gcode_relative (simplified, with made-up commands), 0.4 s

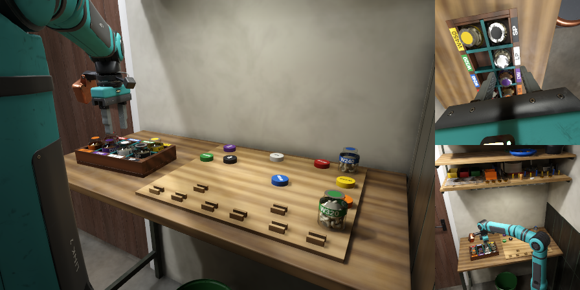R 512 343 128, 0 0 -100, -100 -10 0, 52. Camera -65 -295 331, 84 44 -31, 46 -89 -2

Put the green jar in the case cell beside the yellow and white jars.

G91 G1 X-9.8 Y-95.8 Z-0.3
